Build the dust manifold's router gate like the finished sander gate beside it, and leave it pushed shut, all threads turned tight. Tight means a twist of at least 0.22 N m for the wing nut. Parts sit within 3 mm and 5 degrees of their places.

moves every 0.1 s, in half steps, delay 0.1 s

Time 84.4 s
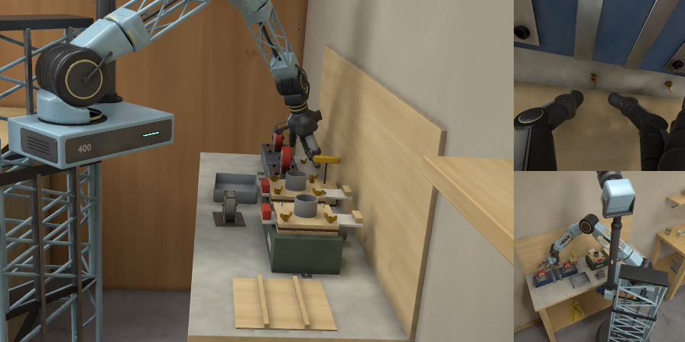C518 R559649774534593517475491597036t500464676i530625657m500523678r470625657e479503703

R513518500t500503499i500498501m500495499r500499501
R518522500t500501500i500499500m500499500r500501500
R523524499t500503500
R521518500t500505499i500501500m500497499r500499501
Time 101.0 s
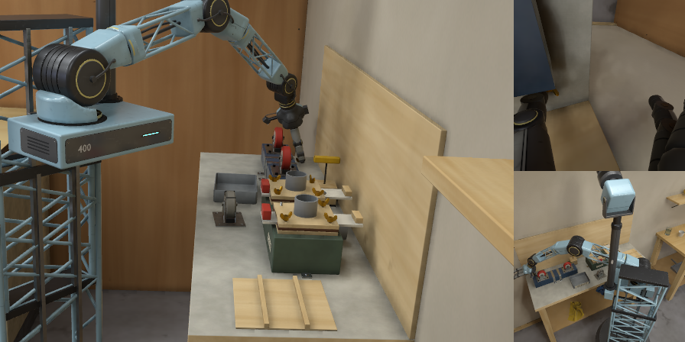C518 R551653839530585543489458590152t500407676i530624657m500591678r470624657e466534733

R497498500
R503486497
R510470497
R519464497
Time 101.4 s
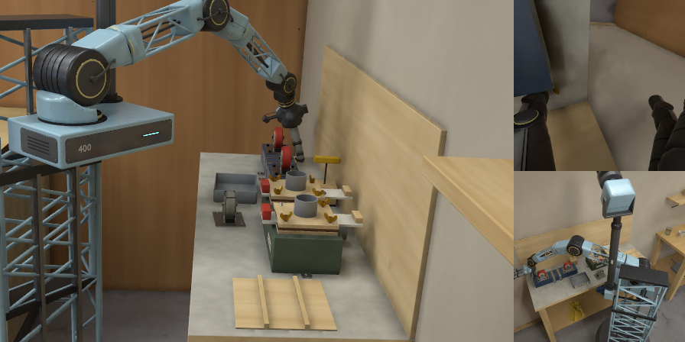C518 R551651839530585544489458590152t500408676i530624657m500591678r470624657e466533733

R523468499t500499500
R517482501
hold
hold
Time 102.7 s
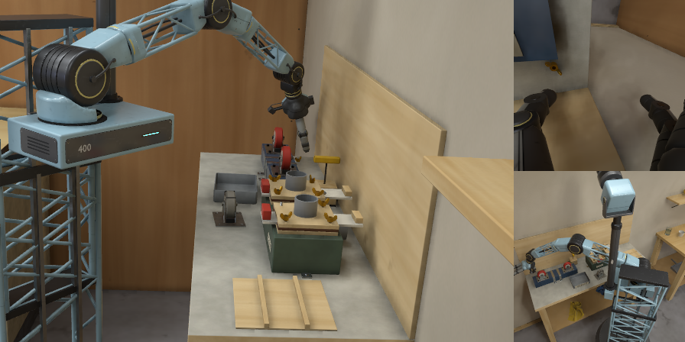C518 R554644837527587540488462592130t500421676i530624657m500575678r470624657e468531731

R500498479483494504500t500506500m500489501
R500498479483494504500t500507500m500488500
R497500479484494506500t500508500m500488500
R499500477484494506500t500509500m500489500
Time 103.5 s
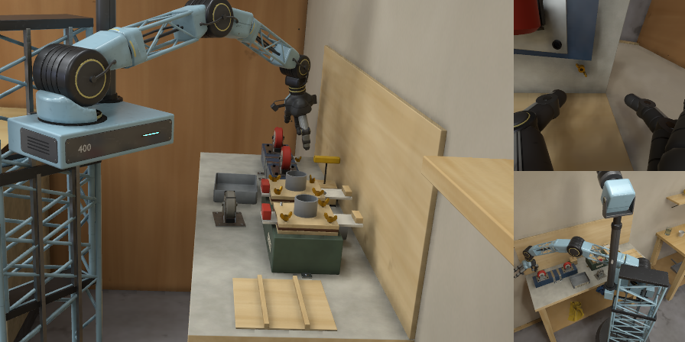C518 R554645829519596522482482597088t500437676i530624657m500549678r470624657e469539733

R498522486490496503500t500510500m500488500
R498522486490496503500t500509500m500488500
R498520491491496502500t500510500m500488500
R499514496t500510500m500488500
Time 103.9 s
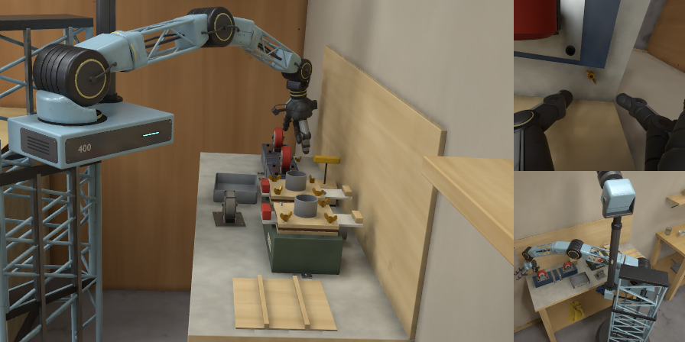C518 R554650826516598515480489597065t500447676i530624657m500535678r470624657e470545734

R499512498t500512500m500495500
R500510500t500512500m500495500
R500514500t500512500m500497500
R500512500t500512500
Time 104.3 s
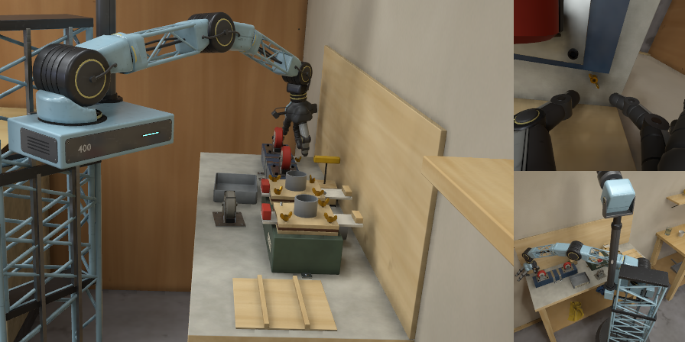C518 R554653825515598513479491597044t500459676i530624657m500526678r470624657e471549734

R499508498t500512500
Rt500502499m500496499
Rt500504498i500496503m500491497r500497503
Rt500502500i500501500m500499500r500500499
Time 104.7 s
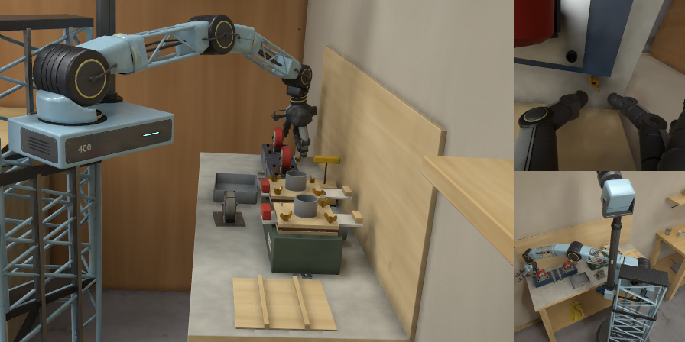C518 R554655825515598513479490597029t500471676i530624657m500523678r470624657e471550734

Rt500504501m500502501
R499504498t500503501r500501499
R499508498t500501500m500501500
R499512498t500502500m500501500r500503497
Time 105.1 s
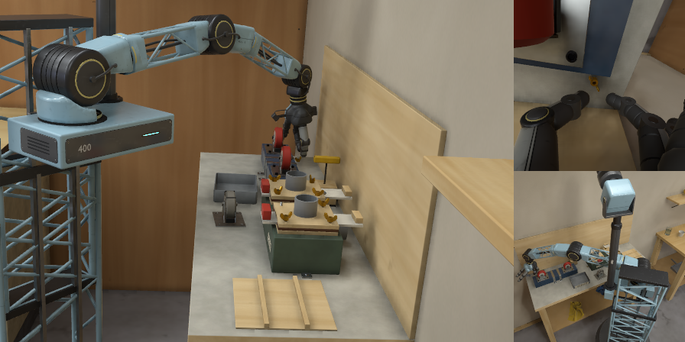C518 R554656825515598513479490597025t500473676i530625657m500521678r470621661e471550734

R499510498t500502500m500501500r500504496
R499510498
R500510500
R502510499
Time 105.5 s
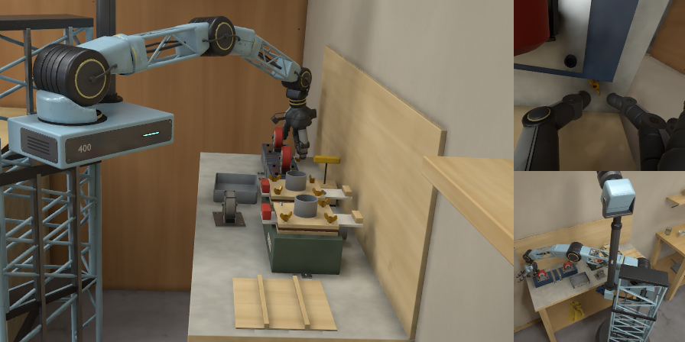C518 R553658825515598513479490597024t500475676i530625657m500522678r470621660e471551734

R500510497
R499510498
R499512498e494512508
R500512500e494514508
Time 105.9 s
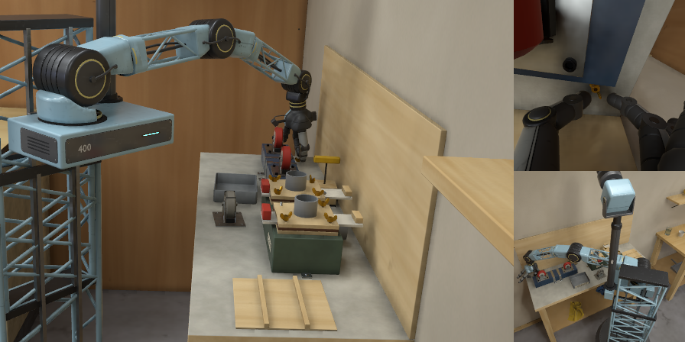C518 R553661825515598513479490597023t500475676i530625657m500522678r470621660e471553734

R500498500
hold
R500500500
hold
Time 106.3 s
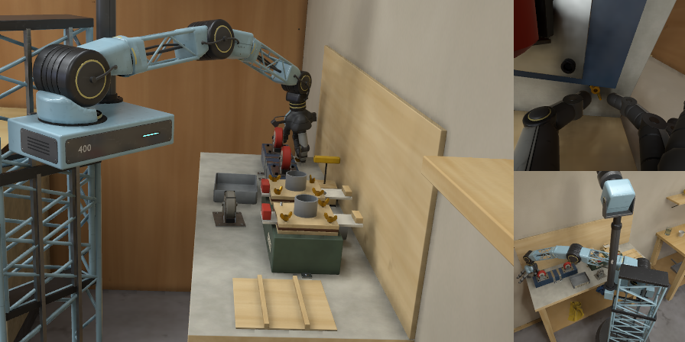C518 R554661825515598513479491597023t500475676i530625657m500522678r470621660e470554735

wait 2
Rt500501500m500499500r500504496
Rt500504500m500496500
Rt500505500m500495500
Rt500505500m500495500r500504496
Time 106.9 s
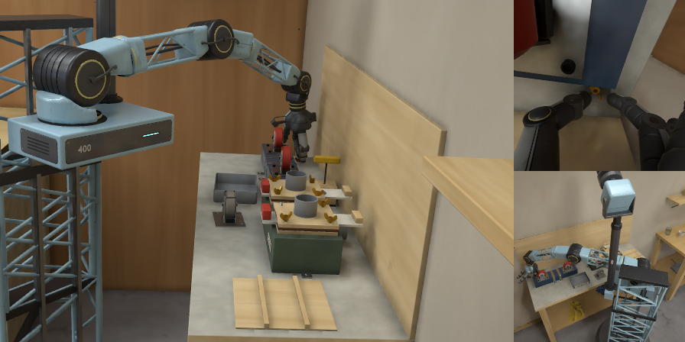C518 R553661825515598513479491597022t500476676i530625657m500521678r470621661e470554735

Rt500505500m500495500
Rt500505500m500495500
Rt500505500m500495500
Rt500505500m500495500
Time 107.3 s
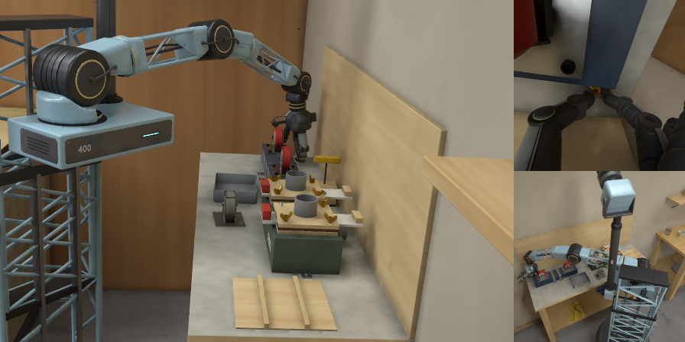C518 R553661825515598513479491597010t500482676i530625657m500515678r470620661e470554735

Rt500505500m500495500
Rt500505500m500495500
Rt500505500m500495500
Rt500503499i500499501m500495498r500504496
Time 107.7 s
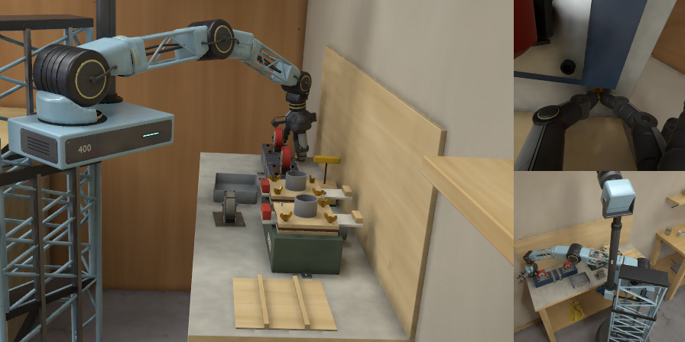C518 R553661825515598513479490597001t500486676i530625657m500511679r470620661e470554735

Rt500506497i500493506m500488494r500501499
Rt500510494m500482490r500497503
Ri500493506m500483491r500494505
R500494500t500512495i500492506m500483492r500493505
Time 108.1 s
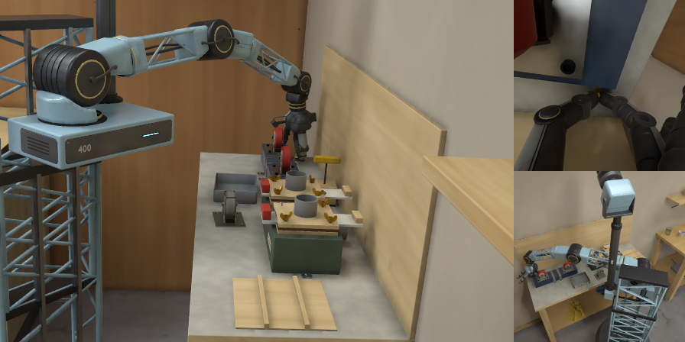C518 R553661825515598513479490597000t500488676i530620661m500509678r470618663e470554735

R500488500i500492506r500493505
R499472498i500492506r500495504
R497452497i500492505r500494504
R498424491500502500500i500492505r500496503
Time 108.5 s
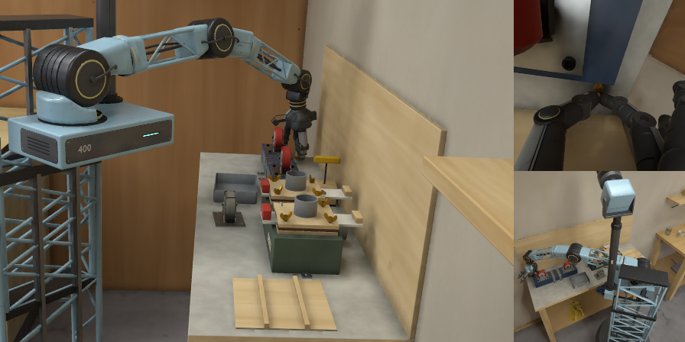C518 R554659825515598513479490597000t500488675i530612667m500509678r470611668e470552735

R497402481i500492505r500498501
R494394463498504501500i500492504
R493398446498508501500
R491410428498510501500e471380467
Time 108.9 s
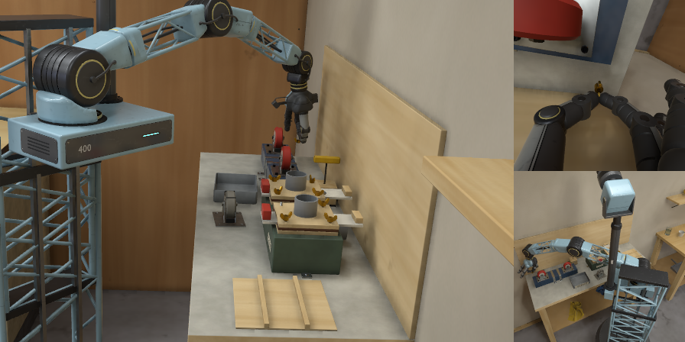C518 R553641821516598513480490598000t500488675i530603673m500509678r470604673e468534732

R488424413500512500500i500495502e469380464
R485438400498512501500e468386456
R484450390498514501500
R485462381498516501500
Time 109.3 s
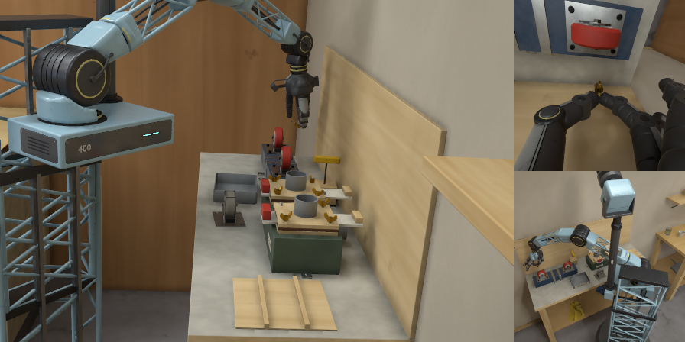C518 R550624804517598512488490599000t500488675i530596675m500509678r470603674e462508724

R484472377498518501500
R483480372498518501500
R483488372498516501500
R483494372498516501500e478444453
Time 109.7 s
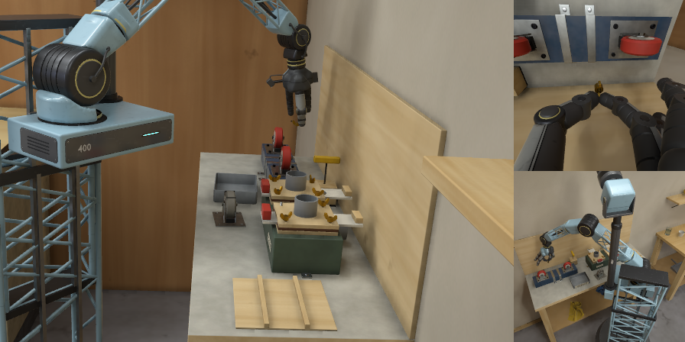C518 R547618778518598510500489599000t500488675i530595676m500509678r470603674e456489712

R484498374496516501500
R484500374496516501500
R484498374498518501500
R484498371498518501500
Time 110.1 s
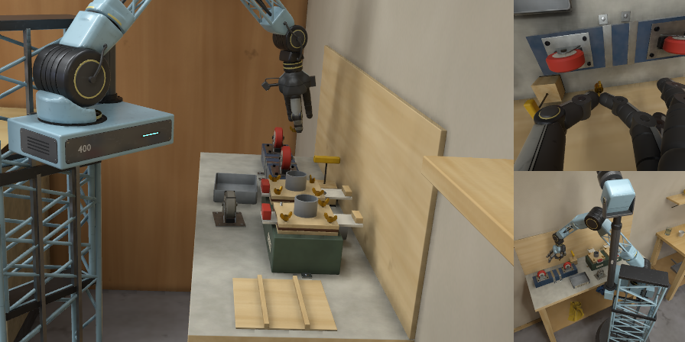C518 R543617752519598507512490599000t500488675i530595676m500509678r470603674e452477701

R483498372498516501500
R483500375498516501500e487466454
R484500374498516501500
R483500375498516501500
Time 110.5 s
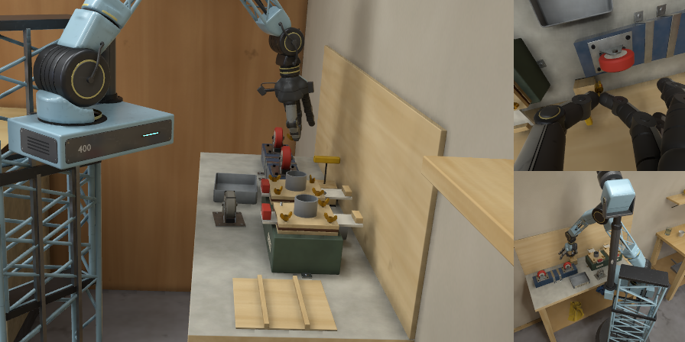C518 R540617725519598505524490597000t500488675i530595676m500509678r470603674e450468689

R484500374498518501500
R483500372498518501500
R484500374497516500500
R484498374499516498500e492478454
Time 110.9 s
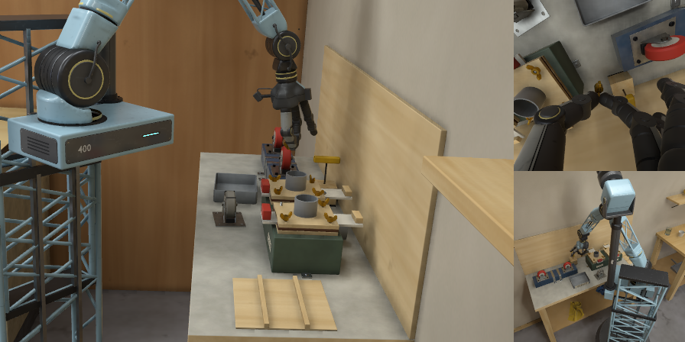C518 R536617698519598503536490593000t500488675i530595676m500509678r470603674e448462677

R484498374500516500500e495480454
R481500374498518501500e498484452
R483500372498518501500e500486448
R484500374498516501500e501488449
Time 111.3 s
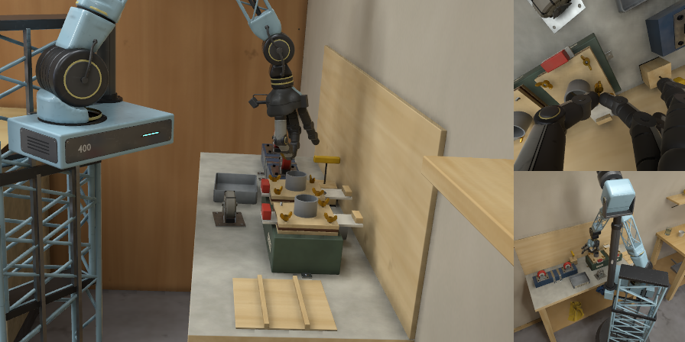C518 R532617671520598501546490588000t500488675i530595676m500509678r470603674e447458666

R484498374500516500500e501490449
R484502374498516501500e504492449
R484502374498516501500e507494449
R485512381498516501500
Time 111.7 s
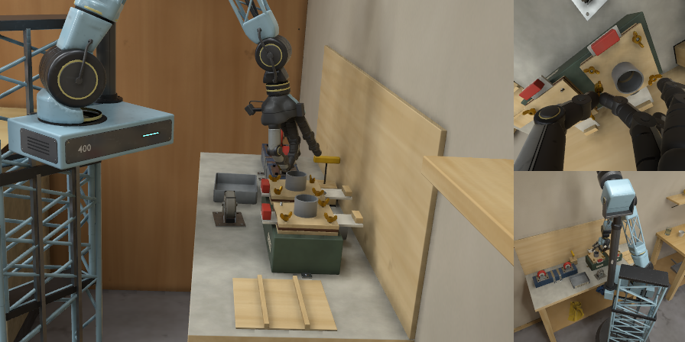C518 R529617645520598498557490582000t500488675i530595676m500509678r470603674e448455654

R487534398499514498500
R489552425499510498500
R495552460498506501500
R497538487
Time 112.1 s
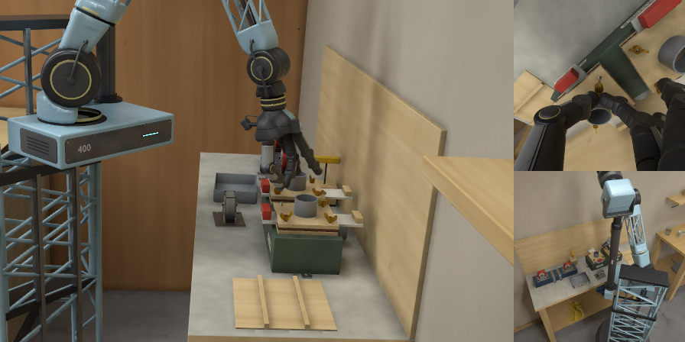C518 R526623623520598496564490576000t500488675i530595676m500509678r470603674e454457643

R498518501
hold
hold
hold
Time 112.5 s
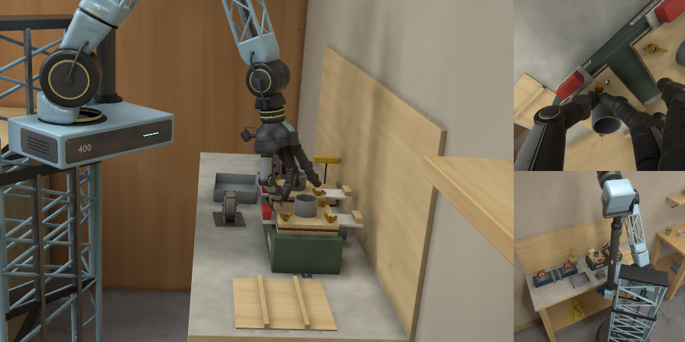C518 R525629621519598496565491575000t500488675i530595676m500509678r470603674e459460642

hold
R500500500
R503500503
R505502506500502497500
R508502506
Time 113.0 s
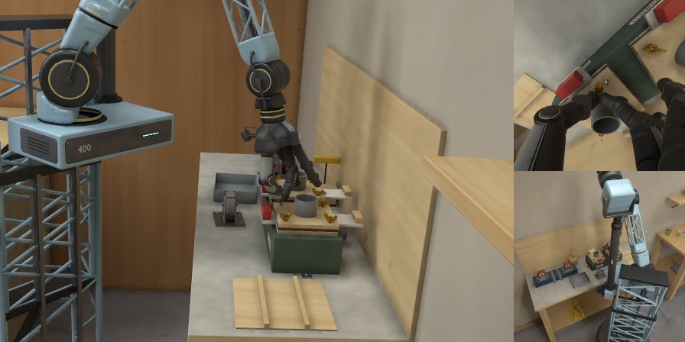C518 R526629622519598495565491575000t500488675i530595676m500509678r470603674e459460642

R507502508502502499500
R508502509502502499500
R507504508500502497500
R507506508500502497500
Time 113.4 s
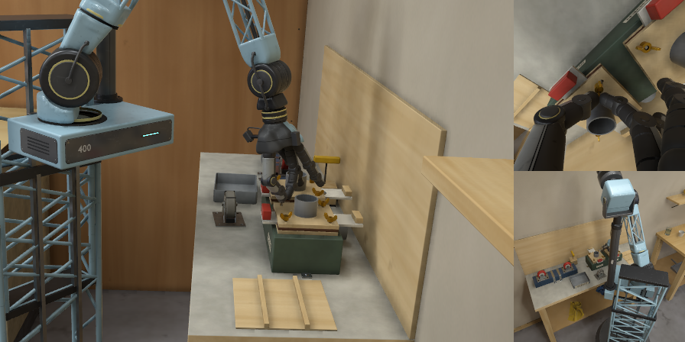C518 R527629624521598496566489574000t500488675i530595676m500509678r470603674e460460643

R504508505
R501510502
R499512498
R499512498
